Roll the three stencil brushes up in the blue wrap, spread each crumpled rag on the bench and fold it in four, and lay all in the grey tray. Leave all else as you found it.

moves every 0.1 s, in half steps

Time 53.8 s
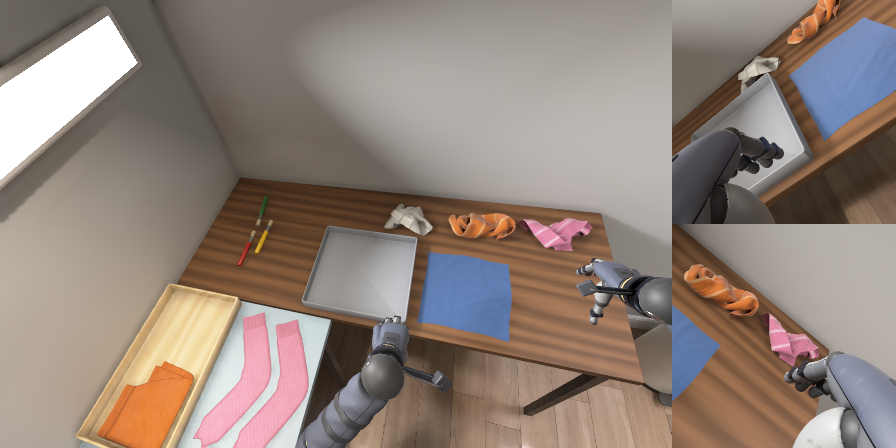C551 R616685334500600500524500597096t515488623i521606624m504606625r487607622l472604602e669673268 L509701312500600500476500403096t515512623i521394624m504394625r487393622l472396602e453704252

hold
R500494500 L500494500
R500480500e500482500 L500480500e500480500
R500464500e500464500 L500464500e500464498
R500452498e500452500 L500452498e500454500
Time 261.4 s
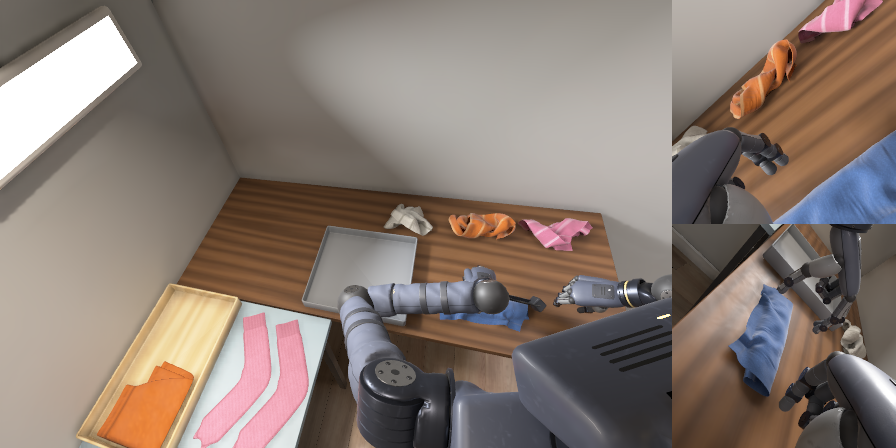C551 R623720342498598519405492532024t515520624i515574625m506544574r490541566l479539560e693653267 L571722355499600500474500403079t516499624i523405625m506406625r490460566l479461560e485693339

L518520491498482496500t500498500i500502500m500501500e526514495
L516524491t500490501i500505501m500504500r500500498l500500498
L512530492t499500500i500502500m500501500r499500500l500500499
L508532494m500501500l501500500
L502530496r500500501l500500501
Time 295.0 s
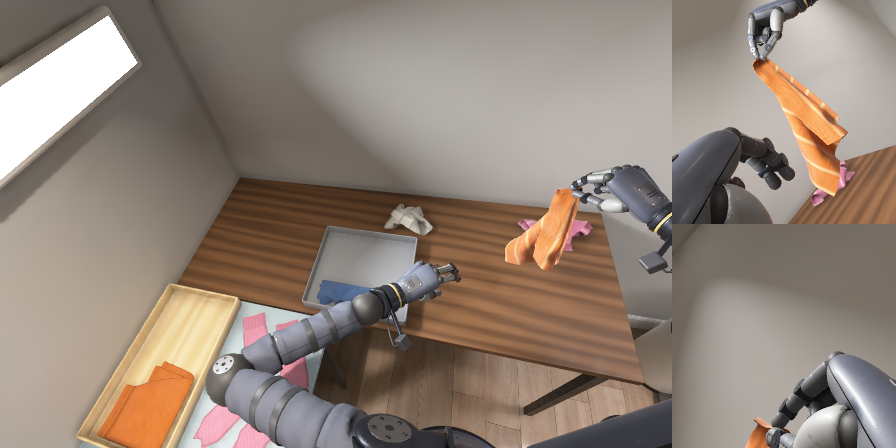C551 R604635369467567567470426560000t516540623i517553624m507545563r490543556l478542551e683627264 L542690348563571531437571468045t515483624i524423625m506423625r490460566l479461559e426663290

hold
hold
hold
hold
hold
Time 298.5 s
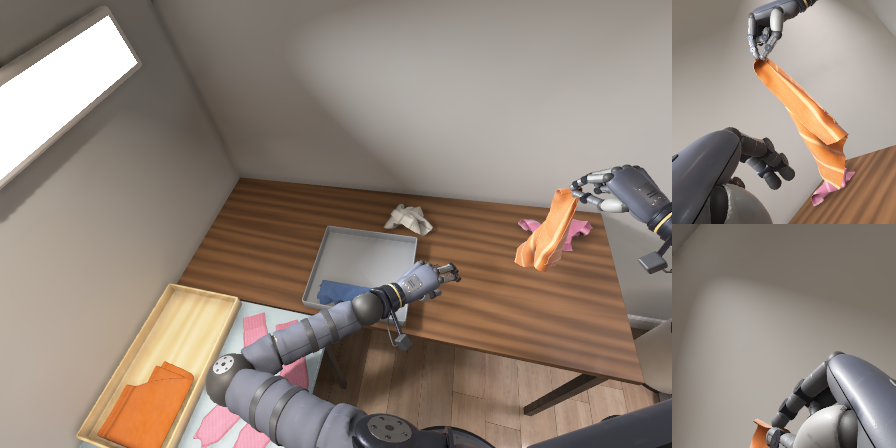C551 R604635369467567567470426560000t516540623i517553624m507545563r490543556l478542551e683627264 L542690348563571531437571468045t515483624i524423625m506423625r490460566l479461559e426663290

hold
hold
hold
hold
hold
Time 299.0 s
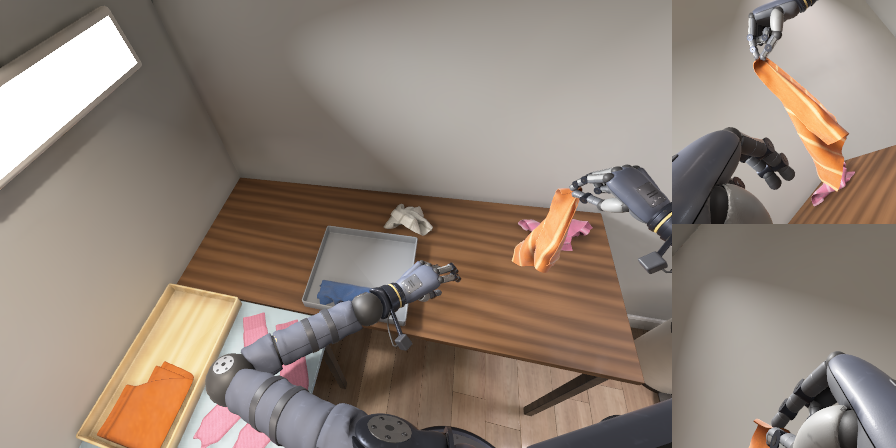C551 R604635369467567567470426560000t516540623i517553624m507545563r490543556l478542551e683627264 L542690348563571531437571468045t515483624i524423625m506423625r490460566l479461559e426663290

hold
hold
hold
hold
hold
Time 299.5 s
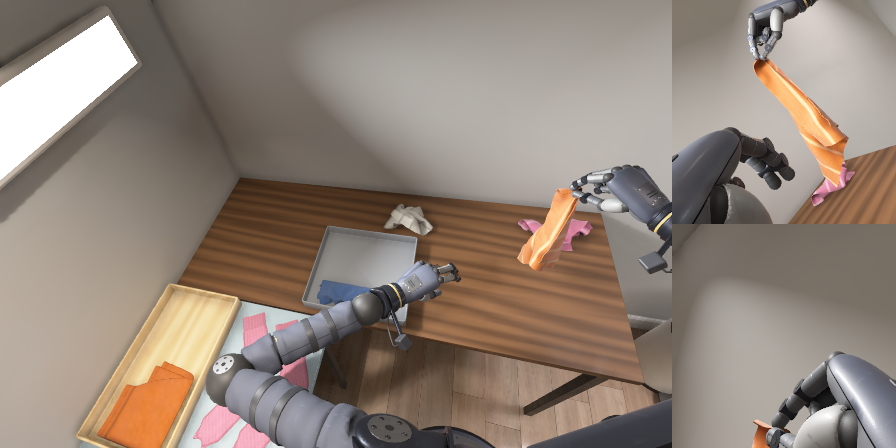C551 R604635369467567567470426560000t516540623i517553624m507545563r490543556l478542551e683627264 L542690348563571531437571468045t515483624i524423625m506423625r490460566l479461559e426663290

hold
hold
hold
hold
hold
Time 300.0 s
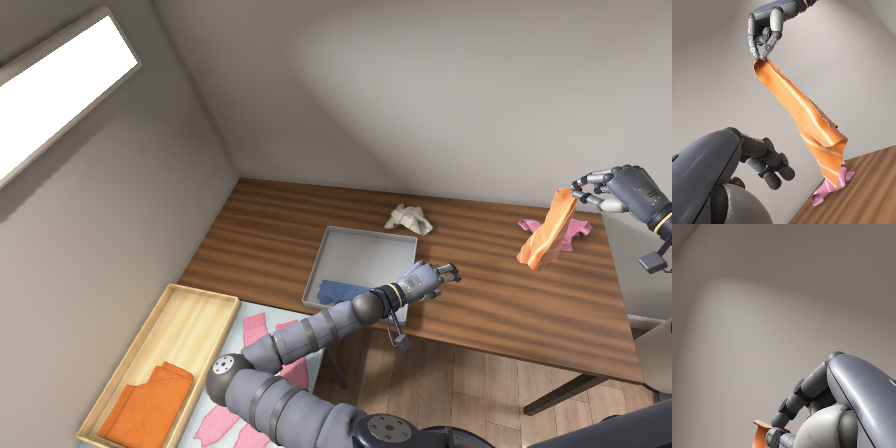C551 R604635369467567567470426560000t516540623i517553624m507545563r490543556l478542551e683627264 L542690348563571531437571468045t515483624i524423625m506423625r490460566l479461559e426663290

hold
hold
hold
hold
hold
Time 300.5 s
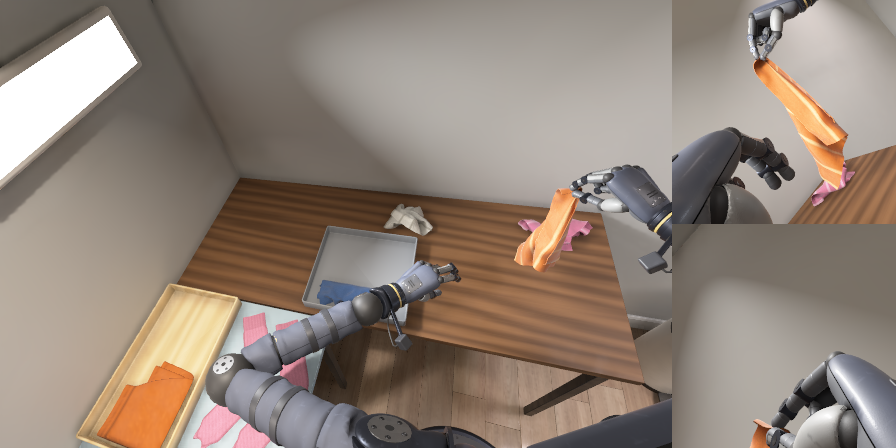C551 R604635369467567567470426560000t516540623i517553624m507545563r490543556l478542551e683627264 L542690348563571531437571468045t515483624i524423625m506423625r490460566l479461559e426663290

hold
hold
hold
hold
hold
hold
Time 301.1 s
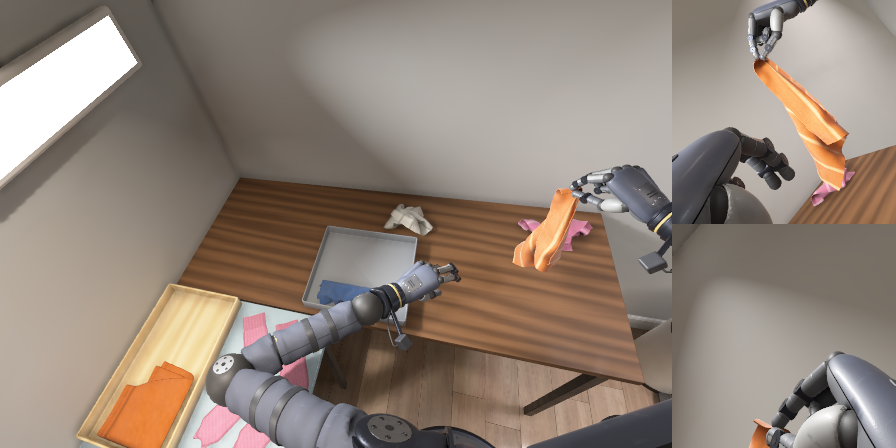C551 R604635369467567567470426560000t516540623i517553624m507545563r490543556l478542551e683627264 L542690348563571531437571468045t515483624i524423625m506423625r490460566l479461559e426663290

hold
Lt500503501i499496501m500505498
Lt500512502i497486502m499520487
Lt500521500i495481500m499528471
Lt500523498i494478497m500526458
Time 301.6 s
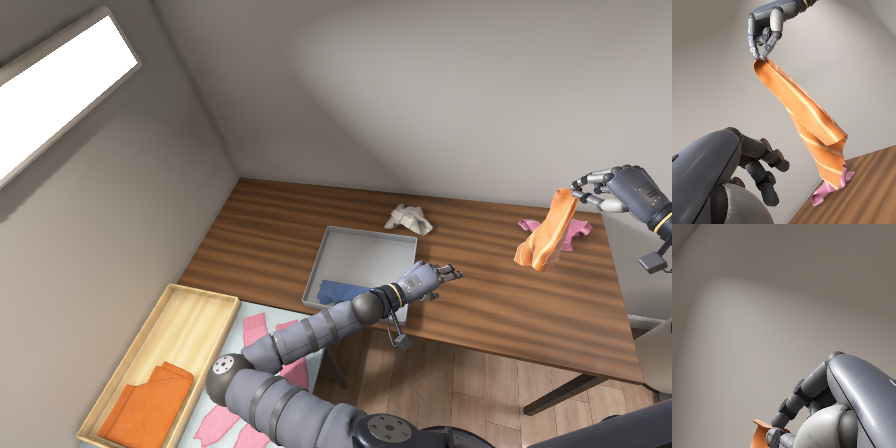C551 R604635369467567567470426560000t516540623i517553624m507545563r490543556l478542551e683627264 L542690348563571531437571468053t515495626i521410627m505443611r490460566l479461559e426663290

Lt500518497i494485496m501513465
Li496491498m501505480
Lm501501492
hold
hold
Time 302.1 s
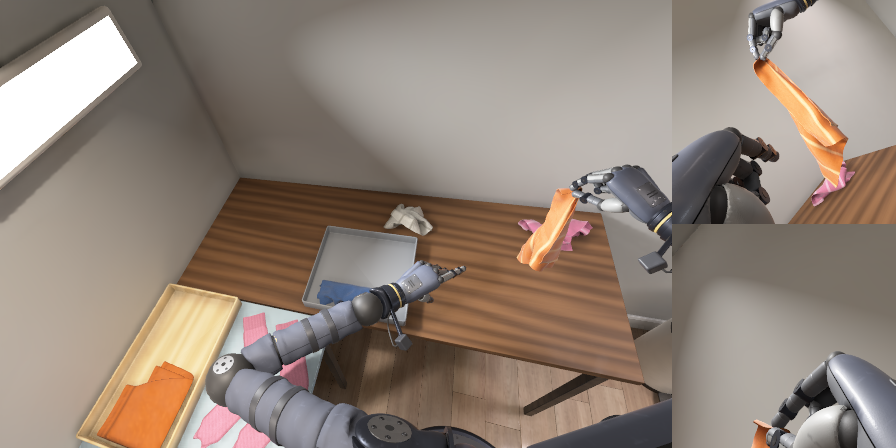C551 R604635369467567567470426560000t516540623i517553624m507545563r490543556l478542551e683627264 L542690348563571531437571468072t515512623i515394624m507457574r490460566l479461559e426663290

hold
hold
R496500500500496500500 L502500502494498498500t500498501i500502501
R494500498500490500500 L506500506486498495500t500496501i500505501
R492498498500484500500 L512500512478496493500i500508502
R490500498500478500500 L515500517472496493500t500492502i500512503m500500497r500500498l500500498
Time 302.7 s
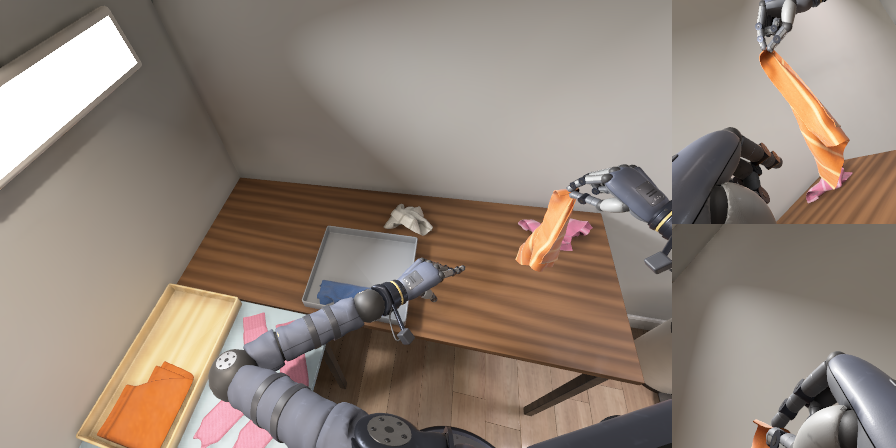C551 R602635368461567563465426557000t516540623i517553624m507545563r490543556l478542551e682625264 L544690350566571524440569459063t515509624i515404627m507457574r490460566l479461559e427663292

R488500496500476500500 L515502517470496491500t500496501i500499500m499500500r499500500l500501500
R486498495500476500500 L515500517470494491500t500493502i500499500m500500499r500500499l500500499
R486498495500478500500t503527487 L513500515468494491500t500500499i500493498m500500502r500500501l500500501
R488498498500478500500 L513500515470494491500t500495499i500502498m500500501
R490500498498476500500 L515502517470494491500t500502499i500498499
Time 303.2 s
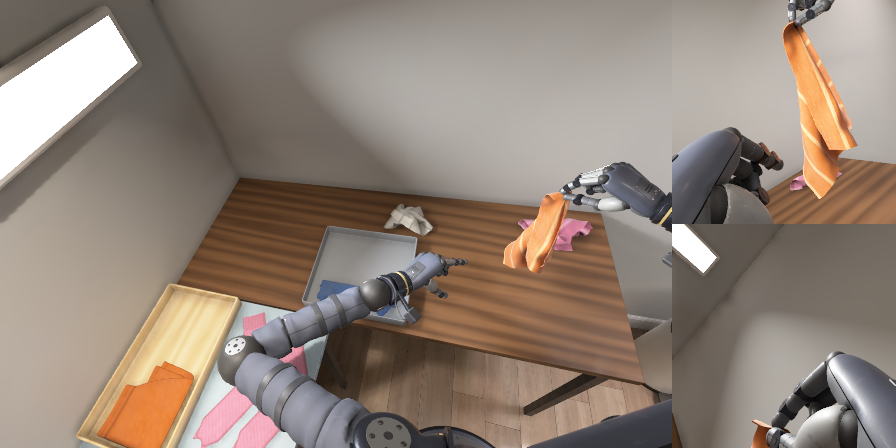C551 R599635367448567554453425548000t516540623i517553624m507545563r490543556l478542551e677611264 L548690353571570508448559438055t515501625i515406626m506457574r490460566l479461559e430662299

R488500498498476500500 L515502517470494491500t500495501i500505501m500500498r500499498l500500499
R488500496500476500500 L515500517470496491500t500496500i500502500m500499500r500500501l500500501
R488500496500476500500e489498520 L515502517470496491500t500492499i500507499m500500501r500500501l500500501
R488500496500476500500e493510522 L515502517470494491500t500493499i500505498m500500501
R486502497500476500500e493512524 L515504517468494491500t500491499i500507499e515484525
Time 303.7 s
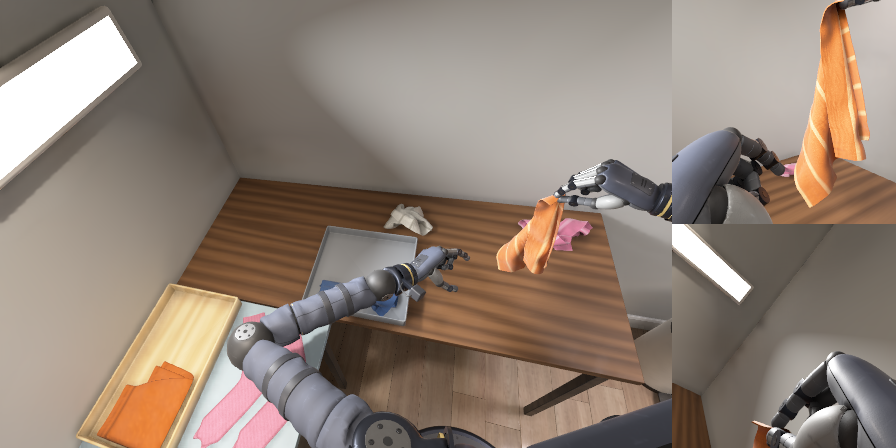C551 R595635366438567541444426537000t515540623i517553624m507545563r490543556l478542551e672606269 L552691357577563492456543421044t515493624i515412625m506456574r490460566l478461560e434660305

R486500497500476500500e493514526 L513502517468494491500t500496500i500504500
R486498497500478500500e493514526 L513500517470496491500t500496500i500506500
R488502498500478500500 L515504515470496491500t500496500i500505500e519496521
R486500497500476500500 L515502517470496491500i500505500e518520513
R486500497500476500500 L513504515468496491500t500497500i500505500e514528507
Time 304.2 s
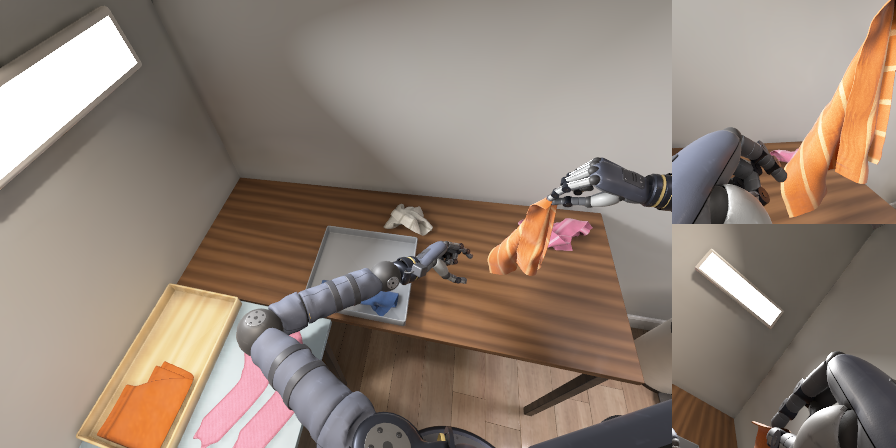C551 R591635364431567526437426524000t515540623i517553624m507545563r490543556l478542551e669608276 L557691361583552479463523410033t515486624i515420625m506456574r490460566l478461560e438658311

R484500497500476500500 L513504515468494491500t500493500i500505500e514522509
R486498497500476500500 L513504515470494491500t500491500i500505500e516516511
R488498498500478500500 L515504515470494491500t500493500i500505500e516514511
R490500498500482500500 L514500513476496493500t500497500i500505500e514508511
R492500498500486502500 L510502508482498495500t500497500i500505500
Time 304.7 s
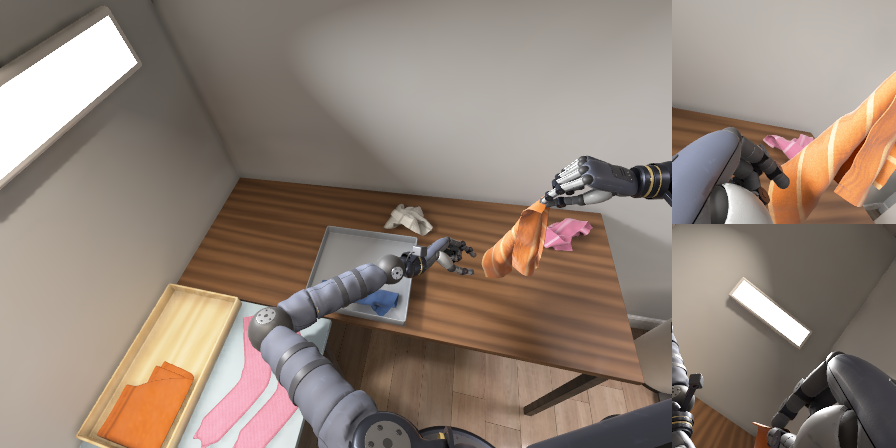C551 R588635363427567513434426511000t515540623i517553624m507545563r490543556l478542551e664609284 L561691364587539471467502405021t515478624i515428625m506457574r490460566l478461560e443663314

R496500498 Lt500497499i500504499r500500499l500500499
R498498498500498500500 Lt500498500i500502500r500500499
L500500498500498500500t500496499i500505499
Lt501490498i501511498m500500497r500500497l501500498
L500500500500500500500t500499500i500502500m499500500r500500501l501500500
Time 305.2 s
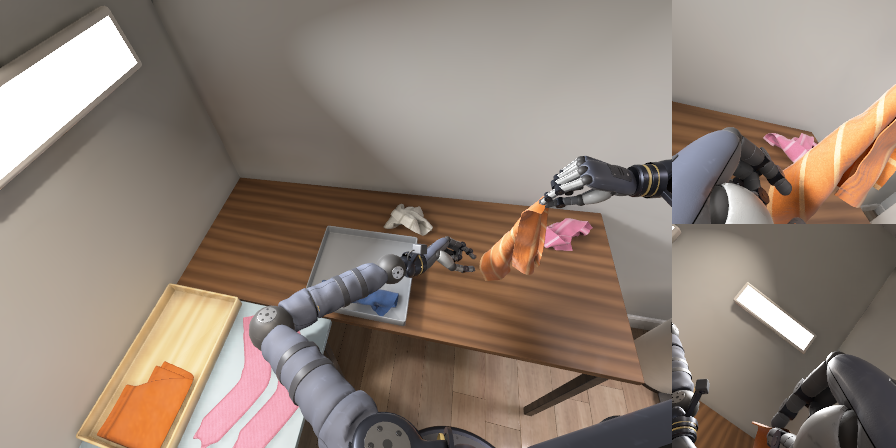C551 R587635363426567511434426510000t515540623i517553624m507545563r490543556l478542551e663610285 L561691364588538471469500405008t516470623i516437624m506457573r490460564l479461558e443663315

Lt499503501i499496501m500500501
Lr500500502
R500500500 Lt500503501l500500501
hold
hold
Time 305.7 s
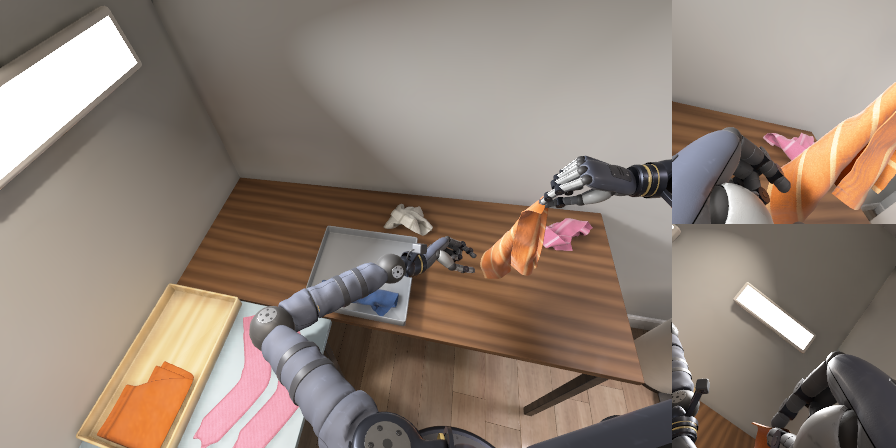C551 R587635363426567511434426510000t515540623i517553624m507545563r490543556l478542551e663610285 L561691364588538471468500405016t515476625i515431625m506456574r490460566l479461560e443663314

hold
hold
hold
hold
hold
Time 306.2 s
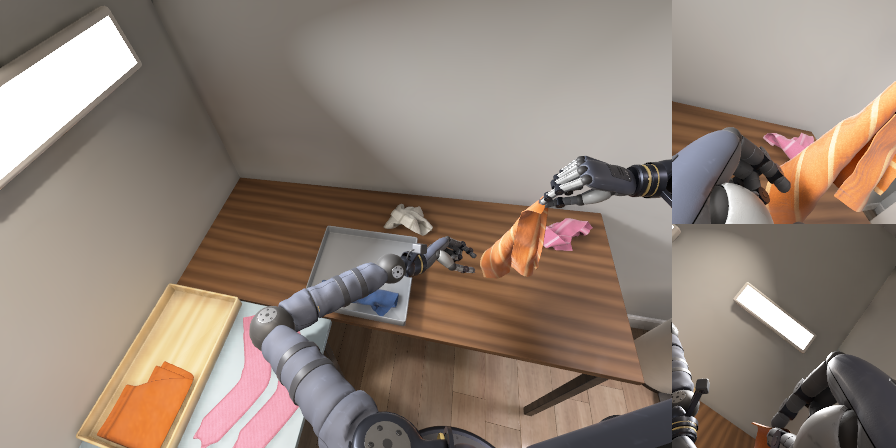C551 R587635363426567511434426510000t515540623i517553624m507545563r490543556l478542551e663610285 L561691364588538471468500405017t515476625i515431625m506456574r490460566l479461560e443663314

hold
hold
hold
hold
hold
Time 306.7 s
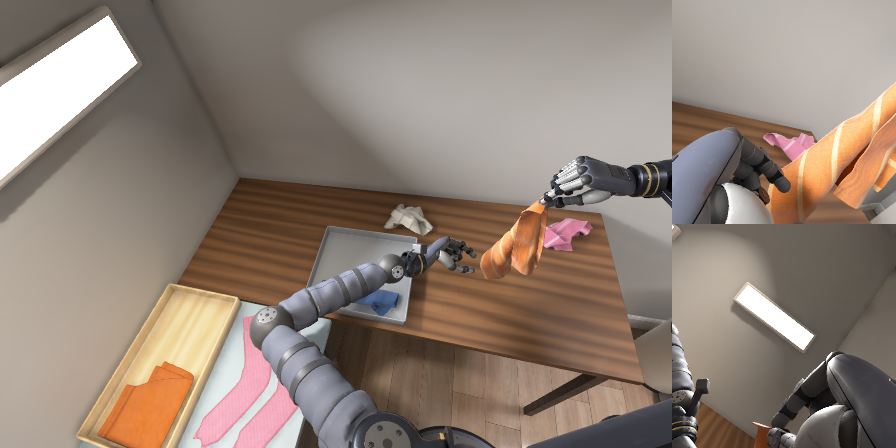C551 R587635363426567511434426510000t515540623i517553624m507545563r490543556l478542551e663610285 L561691364588538471468500405017t515476625i515431625m506456574r490460566l479461560e443663314

hold
hold
hold
hold
hold
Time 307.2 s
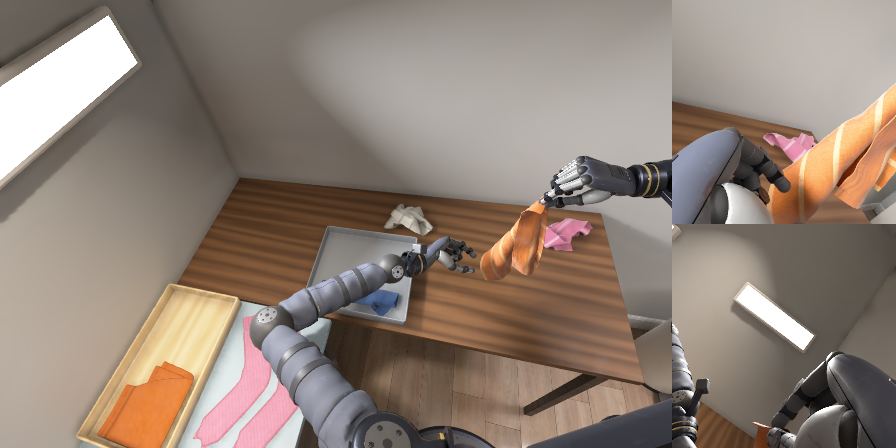C551 R587635363426567511434426510000t515540623i517553624m507545563r490543556l478542551e663610285 L561691364588538471468500405017t515476625i515431625m506456574r490460566l479461560e443663314

hold
hold
hold
hold
hold
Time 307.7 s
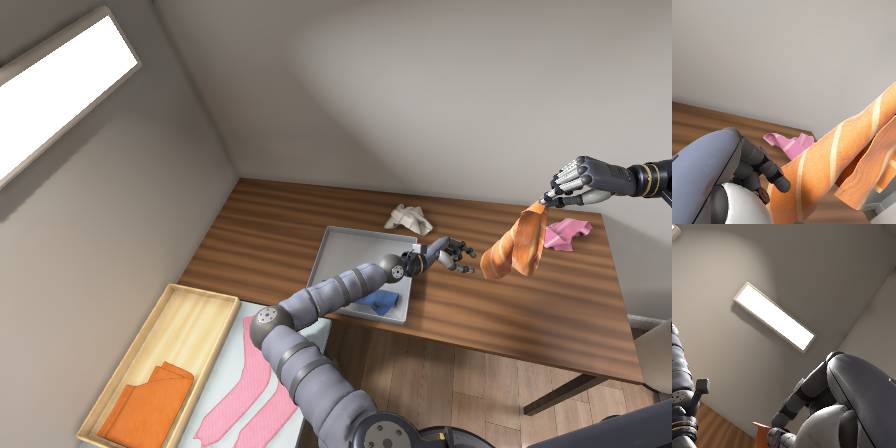C551 R587635363426567511434426510000t515540623i517553624m507545563r490543556l478542551e663610285 L561691364588538471468500405017t515476625i515431625m506456574r490460566l479461560e443663314

hold
hold
hold
hold
L498502494494500496500
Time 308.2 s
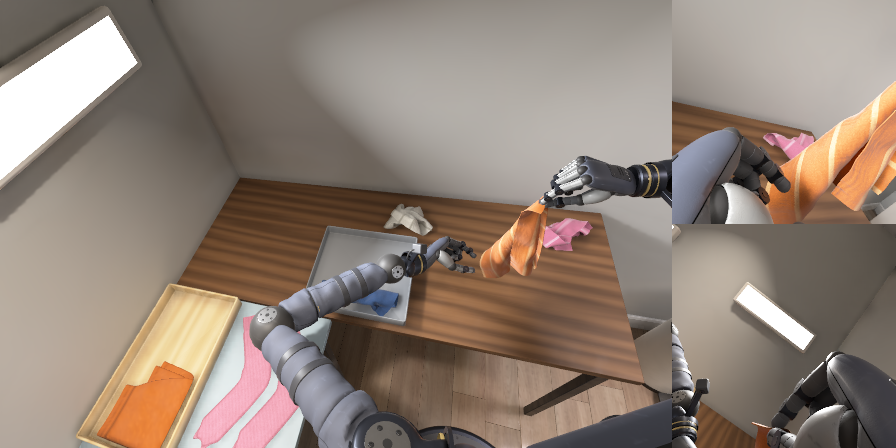C551 R587635363426567511434426510000t515540623i517553624m507545563r490543556l478542551e663610285 L561691364588537470468500405017t515476625i515431625m506456574r490460566l479461560e443663314

L496504488488500492500
L495508482480500487500
L495510480475498483500t500499500i500501500
L495510478471498481500
L495510480471500481500
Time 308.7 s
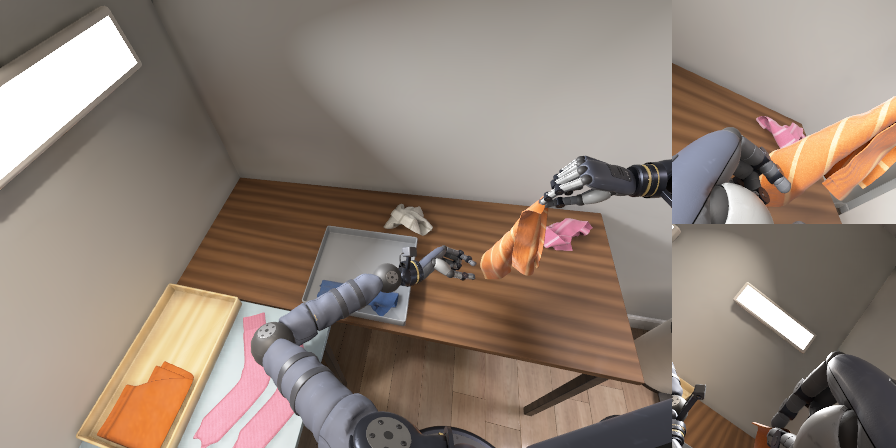C551 R587635363426567511434426510000t515540623i517553624m507545563r490543556l478542551e663610285 L560693359592518465468484407015t515475625i515432625m506456574r490460566l479461560e442672309

L497510482473500481500
L499510482473498481500t500498500i500501500
L499510484473498481500t500499500
L501512486471500481500t500499500
L500512488471500481500
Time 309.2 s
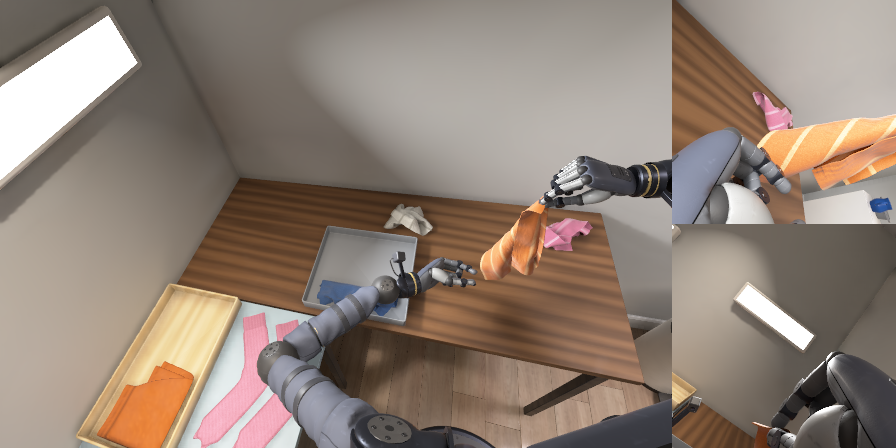C551 R587635363426567511434426510000t515540623i517553624m507545563r490543556l478542551e663610285 L559695355593492465464466413014t515474625i515433625m506457574r490460566l479461560e442683302

L502510488473498481500t500498500i500501500
L502510488473498481500t500499500e513542472
L504510488473500481500t500499500e517546471
L504510490471500481500e519546469
L506510492471498483500t500499500i500501500e521544469
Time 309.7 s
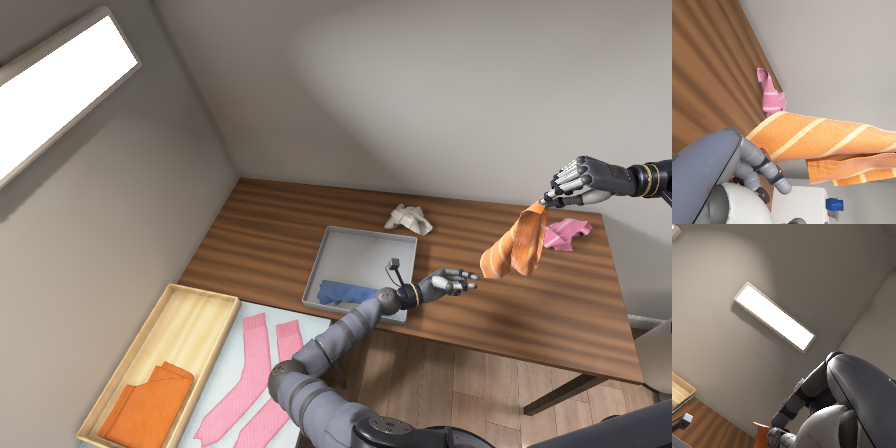C551 R587635363426567511434426510000t515540623i517553624m507545563r490543556l478542551e663610285 L560697352590467471458452423012t515472625i515433625m506457574r490460566l479461560e446694295

L506510492473498483500e523542469
L508508492473498481500e525542469
L508508494473498481500e527540469
L508508494473500481500t500499500i500501500e527540467
L508508494473500481500e529538467
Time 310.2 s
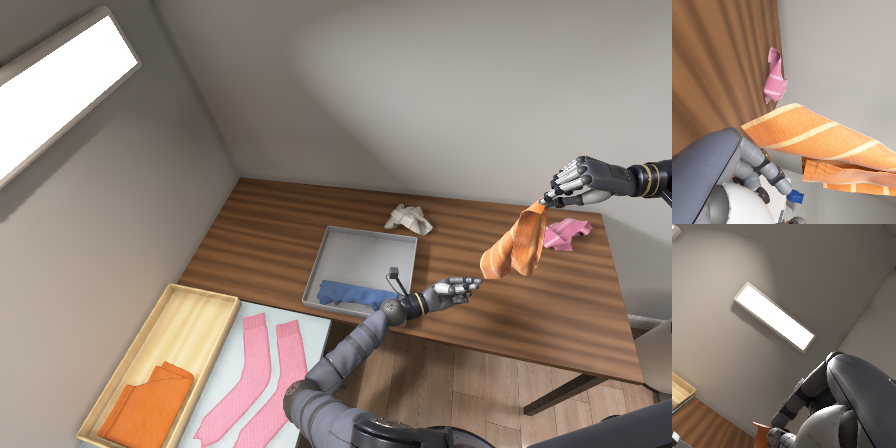C551 R587635363426567511434426510000t515540623i517553624m507545563r490543556l478542551e663610285 L562698351584448482450442435011t516471625i515434625m506457574r490460566l479461560e453705287

L508508494471498481500e529534467
L510506494471498481500i500501500e527530471
L512506494473500481500t500499500e527528471
L514508495475500483500e529524475
L516508497475498485500i500501500e529522477
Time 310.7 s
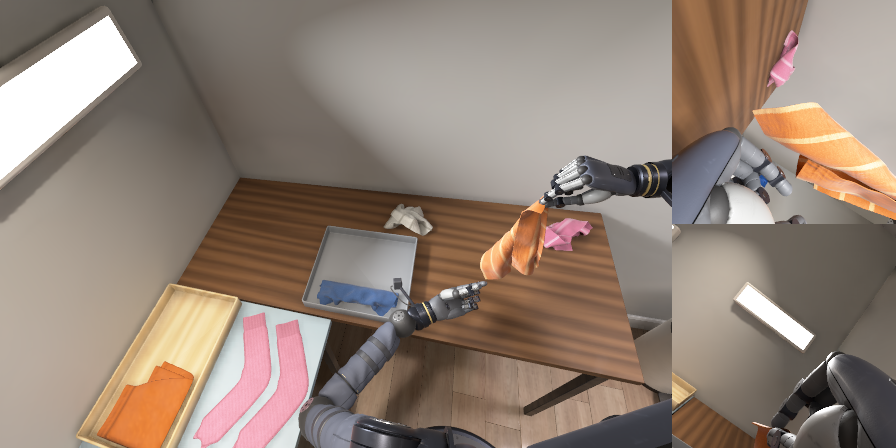C551 R587635363426567511434426510000t515540623i517553624m507545563r490543556l478542551e663610285 L565700351572431500440437452009t516470625i515435626m506457574r490460566l479461560e461713279

L524506501477498485500t499500500e535522485
L532504507479500485500t500499500e542522492
L542504512480500487500t499500500i500501500
L547506516480498487500t500498500i500502500
L551506518480498487500t499500500i500501500e562520500
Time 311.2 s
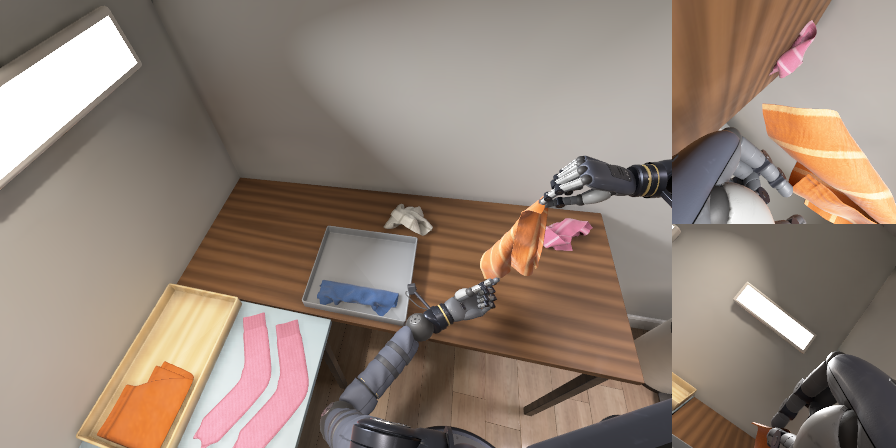C551 R587635363427567511434426510000t515540623i517553624m507545563r490543556l478542551e663610285 L574701354563423515432437463007t515469625i516437626m506457574r490460566l479461560e472718277

L551504520480500487500e566518500
L543502516482500489500t500501500
L532502511488500494500
L516500507494500498500
L504500502
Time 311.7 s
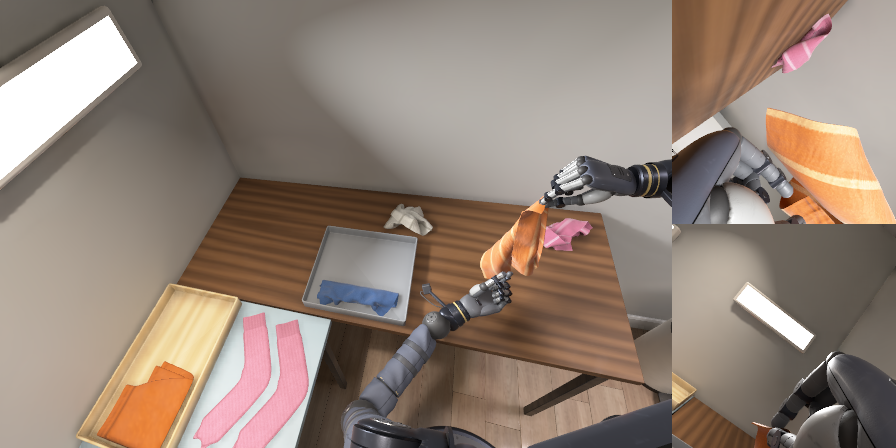C551 R587635363426567511434426510000t515540623i517553624m507545563r490543556l478542551e663610285 L583701358557421523427438470008t515470625i516437626m506457574r490460566l479461560e484721278

hold
hold
L506498502
L512496504
L518494507
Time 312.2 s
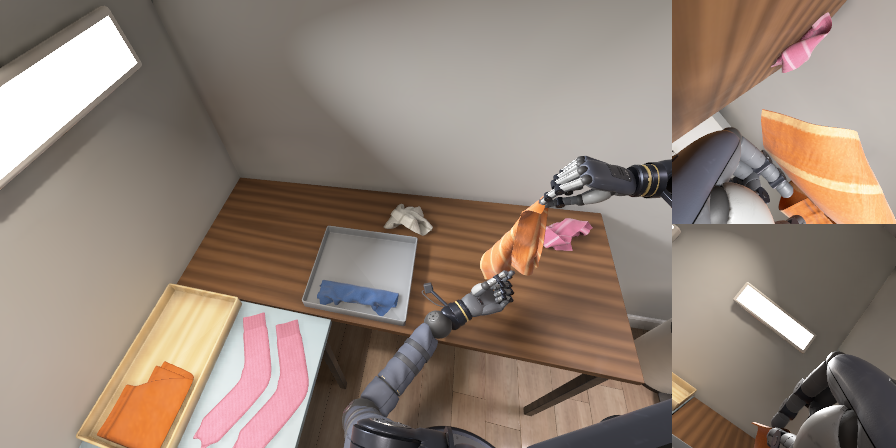C551 R587635363426567511434426510000t515540623i517553624m507545563r490543556l478542551e663610285 L584701358557421523427438470008t515470625i516437626m506457574r490460566l479461560e485721279

L520492507
L518490505
L512488502
L506486502
L502484502
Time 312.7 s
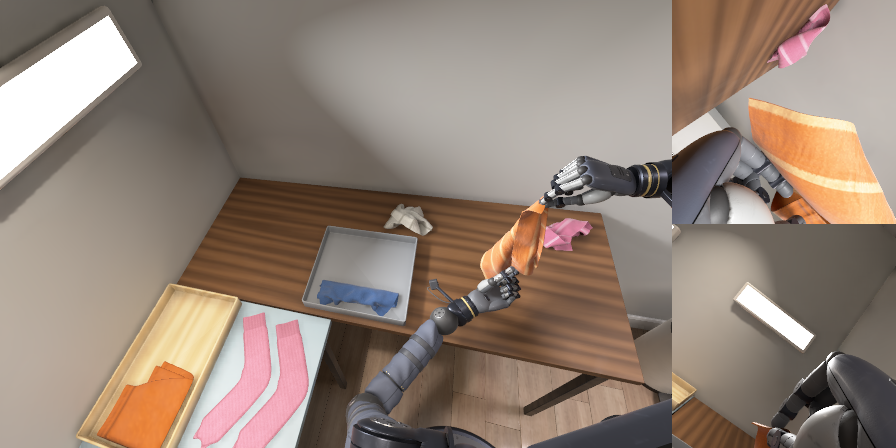C551 R587635363426567511434426510000t515540623i517553624m507545563r490543556l478542551e663610285 L588698360557421523427438470008t515470625i516437626m506457574r490460566l479461560e487720282

L502482500
L502480500
L502480500
L500486500
hold
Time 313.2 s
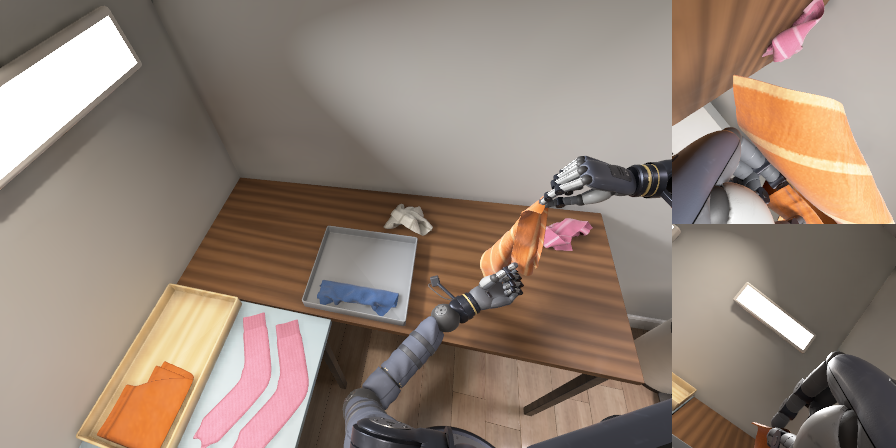C551 R587635363426567511434426510000t515540623i517553624m507545563r490543556l478542551e663610285 L588694360557422523427438470008t515470625i516437626m506457574r490460566l479461560e485719284

hold
L500498500
hold
Lt500497500i500503500
Lt500494499i500506499m500500499r500500499l500500499
Lt500497500i500503500m499500500r499500500l500501500
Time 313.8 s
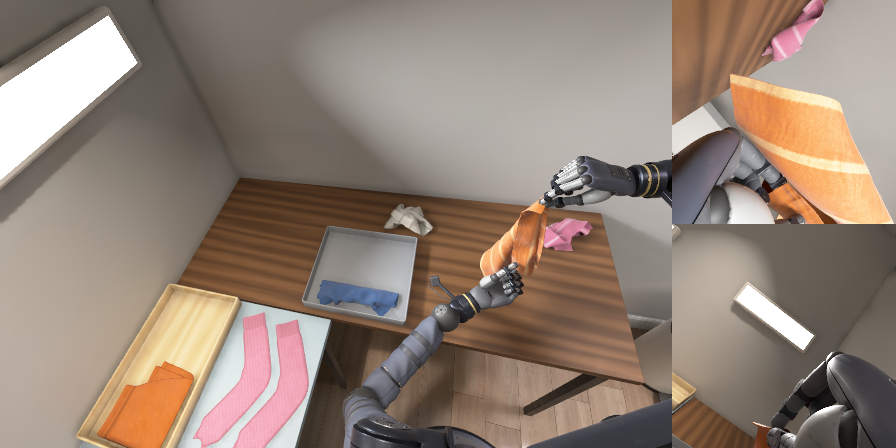C551 R587635363426567511434426510000t515540623i517553624m507545563r490543556l478542551e663610285 L588693360557421523427438470004t515467624i516440625m506457574r490460566l479461560e485719285

Lt501494498i501506498m500500499r500500499l500500499
Lt500498500i500502500m500500501r500500501l500500501
Lt501493498i501507498m500500499r500500499l500500499
Lt501485495i502514495m500500497r500500497l501500498
Lt502478491i504521490
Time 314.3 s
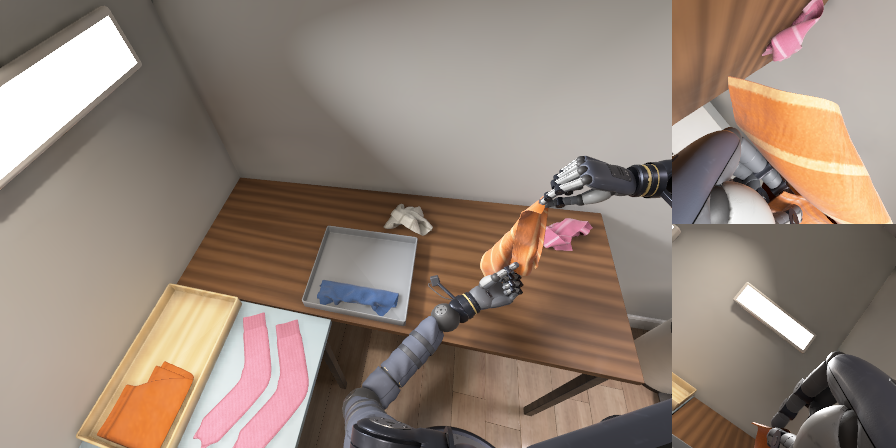C551 R587635363426567511434426510000t515540623i517553624m507545563r490543556l478542551e663610285 L588693360557421523427438470000t516461623i517446624m506456572r490460564l479461558e485719285

Lt502478490i504521489m500500497r500500497l501499497
Lt503475488i505524487m500500497r500500497
Li505525487m500500497l501500498
Lm500500497r500500497l500500498
Lt502474488m500500497l500500498
Li505526486m500500497r500499497l500500498
Lm500500497l500499498
Lm500500497r500499498l500499498
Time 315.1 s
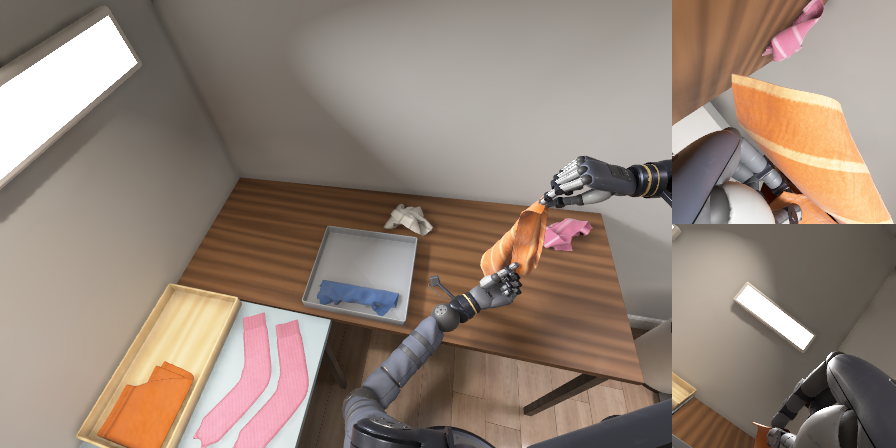C551 R587635363426567511434426510000t515540623i517553624m507545563r490543556l478542551e663610285 L588693360557421523427438470000t516460623i517446624m506456565r490460558l479460553e485719285

Lm500499498r500499498
Lm500499498l500499499
Lr499499499
Lr499498499
hold
R504500498 L498498504506498502500
R510498498e508510496 L494496508514498505500
R516498499498502500500e514514493 L490494512522500507500t502474487
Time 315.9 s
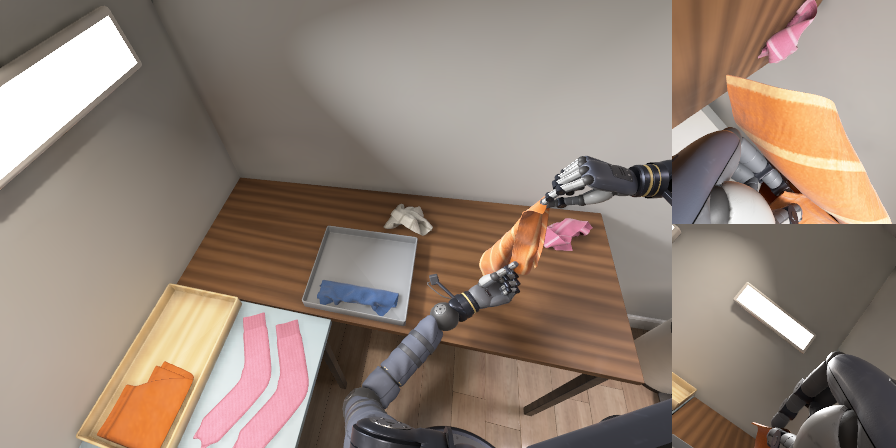C551 R588635363426567511434426510000t515540623i517553624m507545563r490543556l478542551e663611284 L587693360558421520429438467000t516460623i517446624m506455563r490457556l478458551e485719285

R522498499e514512493 L487492516528500511500
R524498499500502500500 L487490518532498511500
R522498499500502502500 L487490516532498511500
R522498499498502500500 L487490516532498511500
R522498499498502500500 L485488515532498513500
